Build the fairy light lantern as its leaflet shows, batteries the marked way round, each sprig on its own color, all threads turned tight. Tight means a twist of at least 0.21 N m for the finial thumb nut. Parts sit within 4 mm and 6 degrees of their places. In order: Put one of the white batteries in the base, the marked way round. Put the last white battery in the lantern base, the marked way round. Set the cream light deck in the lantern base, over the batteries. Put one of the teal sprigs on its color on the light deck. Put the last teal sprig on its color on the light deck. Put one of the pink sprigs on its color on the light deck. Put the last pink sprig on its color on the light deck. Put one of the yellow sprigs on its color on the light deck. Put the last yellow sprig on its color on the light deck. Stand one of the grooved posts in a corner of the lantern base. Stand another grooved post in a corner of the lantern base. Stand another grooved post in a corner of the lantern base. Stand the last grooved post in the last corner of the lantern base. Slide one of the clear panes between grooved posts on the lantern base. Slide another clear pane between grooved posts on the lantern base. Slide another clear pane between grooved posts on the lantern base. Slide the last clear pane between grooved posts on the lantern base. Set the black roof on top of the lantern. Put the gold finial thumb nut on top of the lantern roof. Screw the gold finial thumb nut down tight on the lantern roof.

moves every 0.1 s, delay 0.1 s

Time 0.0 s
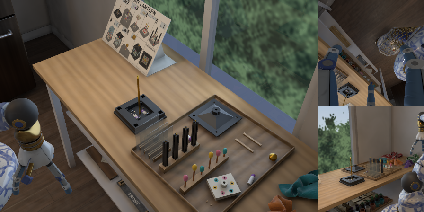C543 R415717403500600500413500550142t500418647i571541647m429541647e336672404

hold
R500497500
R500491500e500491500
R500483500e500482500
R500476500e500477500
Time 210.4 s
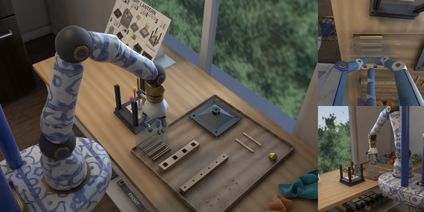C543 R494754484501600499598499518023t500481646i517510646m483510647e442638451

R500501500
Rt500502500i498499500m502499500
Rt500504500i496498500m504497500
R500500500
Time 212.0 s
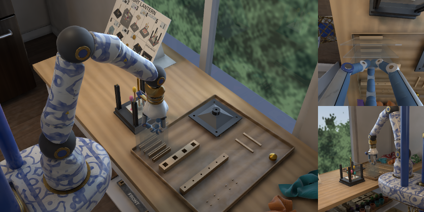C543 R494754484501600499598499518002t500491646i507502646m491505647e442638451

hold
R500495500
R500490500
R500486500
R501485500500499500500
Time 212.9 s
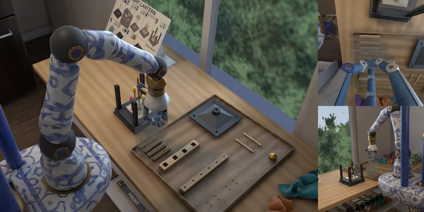C543 R497744486501600500597499526001t500491646i507502646m492505647e439637450

R520470516500485500500
R521468517501482500500i490498495m513491492
R520469517501481500500
R519470517501481500500
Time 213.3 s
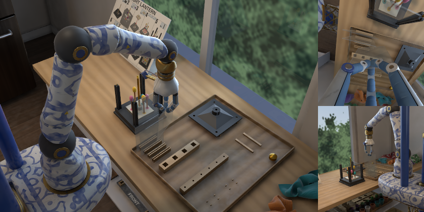C543 R505732492501600500589499545001t500491646i507502646m492505647e441638451

R517470517501481500500
R516471517501481499500
R514472518501482499500
R511473520501482500500
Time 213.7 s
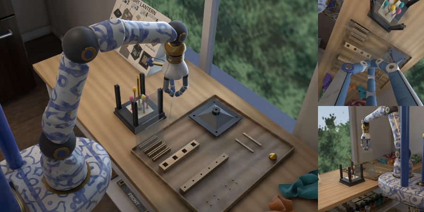C543 R512720499501600502573498568001t500491646i507502646m492505647e445639453

R506474524501481500500
R500477526501481499500i490499495m513490491
R493482529501481499500
R487487530502482499500
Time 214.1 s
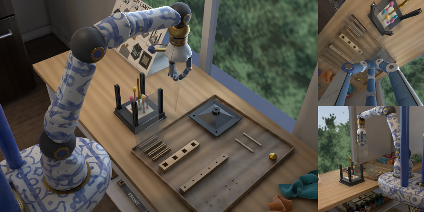C543 R514709509501600503552497585001t500491646i507502646m492505647e450642456

R483491531502482499500
R480495530501481499500
R477498530501481499500
R476500531501482499500
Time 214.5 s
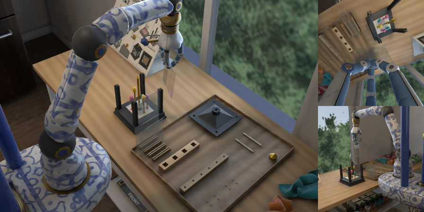C543 R506706522501600505527495596001t500491646i507502646m492505647e450643460

R474501532501482499500
R474503533501482499500
R476504531501484499500i490500496m513489491
R478503527501487499500
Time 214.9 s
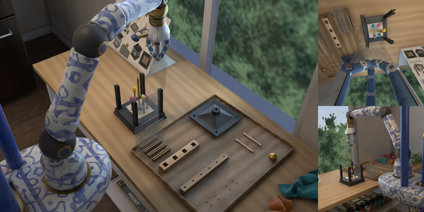C543 R496707536502600506501494600001t500491646i507502646m492505647e449644465

R484504519501491500500
R490506512501494500500
R497507506
R499507502
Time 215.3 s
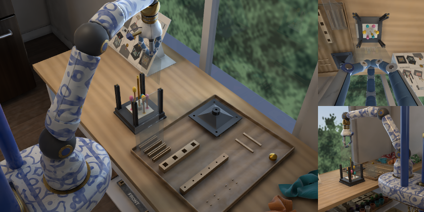C543 R490709544501600507488493599001t500491646i507502646m492505647e449646469

R500505500
R500503499
hold
hold
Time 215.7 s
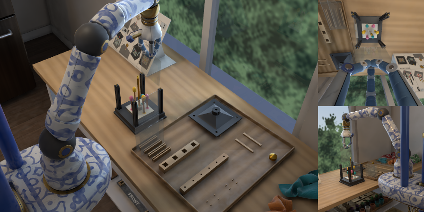C543 R490711544501600507489493599001t500491646i507502646m492505647e450646469

hold
R501501501500501500500
R502504502500502500500
R502506502500503500500
R501507501
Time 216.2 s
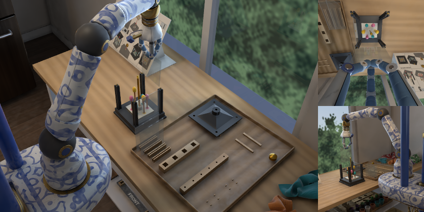C543 R491712544502600507491493599001t500491646i507502646m492505647e450646469

R500506501500501500500
R500506500
R501504499
R502502498i490501496m514489490
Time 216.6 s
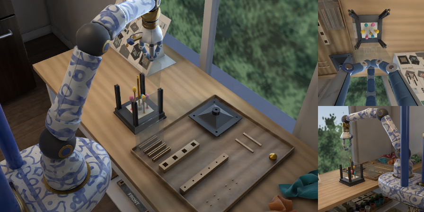C543 R491715545502600507492493599001t500491646i507502646m492505647e450646470

R501501499
R499502501499500499500
R497503503498500498500
R497504504497500498500
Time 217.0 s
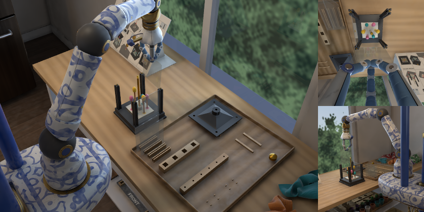C543 R491716545502600506492494600001t500491646i507503646m492505647e450647470

R498503503
R498501502499500499500
R499500500499500499500
hold
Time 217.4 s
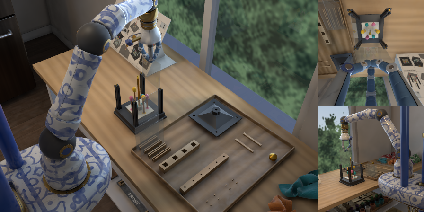C543 R490717546504600503492497600001t500491646i507503646m492505647e450647472

hold
R500504499
R499508498501500499500
R498511498501500498500
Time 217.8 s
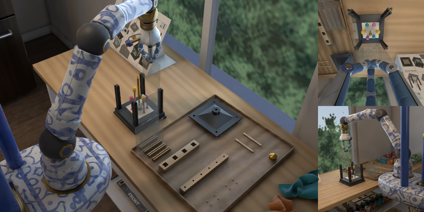C543 R490719545505600503492497600001t500491646i507503646m492505647e450647472

R498514498501500498500
R499520499501500498500
R500526499
R500530500
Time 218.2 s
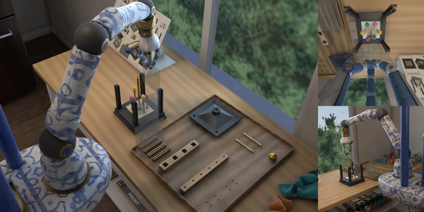C543 R490726545508600504492496600001t500491646i507503646m492505647e449647471

R500532500
R500532500
R499529499
R499523500
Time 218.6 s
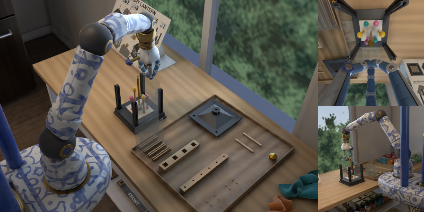C543 R490740545508600504492497600001t500491646i507503646m492505647e451649473

R500517500
R500512500
R500508500i490500496m515489490
R500504499
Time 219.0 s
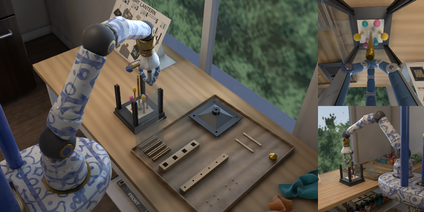C543 R490746545508600504492496600001t500491646i507503646m492505647e453651475

hold
hold
R500500500
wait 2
Rt500504498i495500498m508494495
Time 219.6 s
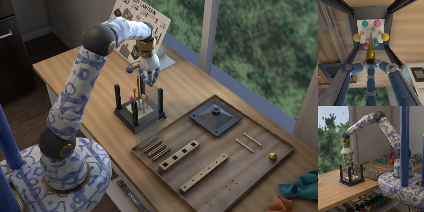C543 R490747545508600504492496600001t500491646i507503646m491505647e453651475

Rt500499500i499500500m501500500
Ri501501500m499500500
Rt500498500i502501500m499500500
Rt500498500i502502500m499500499
Rt500497500i503502500m498501499
Rt500492500i508506500m493504499
Ri507505500
Rt500496500i505504500m496502499
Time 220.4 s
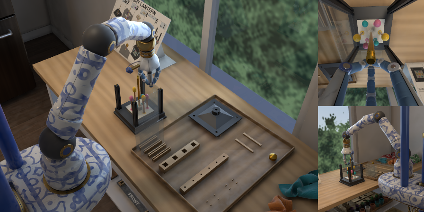C543 R490747545508600504492496600010t500486646i511505646m488507647e453651475

Rm499500500
hold
hold
R500495500
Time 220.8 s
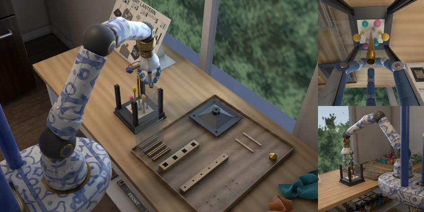C543 R490747545508600504492496600020t500482646i516509646m484509647e453651475

R500489499t500498500i501501500m499501500
R502481495500498500500
R505476488500495501500
R509478474499491501500
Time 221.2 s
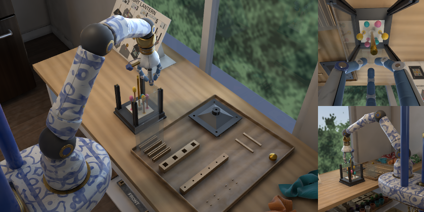C543 R490742544508600505490496599022t500481646i516509646m484510647e452649474

R511485460498488501500
R509493450497485501500
R505500446497482502500
R499506446498481502500
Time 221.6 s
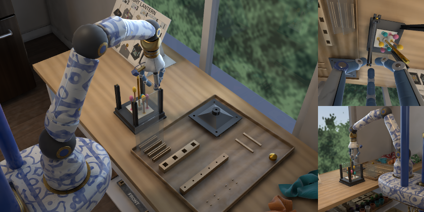C543 R494737526505600503471498596023t500480646i517510646m483510647e450644463

R494510446498481502500
R492513447497482502500
R494515449497483502500
R497515455498486502500
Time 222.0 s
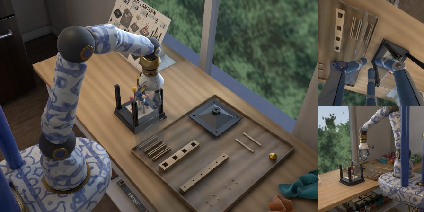C543 R491742501501600502444500583023t500480646i517510646m483510647e441638450

R499512463498489501500
R500509475499493501500
R500506486499496501500
R500503493
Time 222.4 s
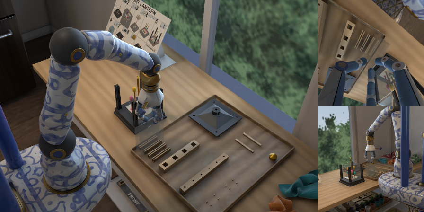C543 R490746489500600501435499576023t500480646i517510646m483510647e439637447

R500501497
hold
hold
hold
R500504501500500499500
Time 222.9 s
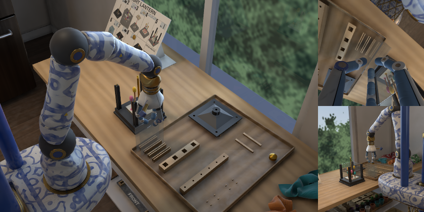C543 R490747489500600500434500575023t500480646i517510646m483510647e439637447

R500509501
R500513501499500499500
R500514501499501499500
R500513500
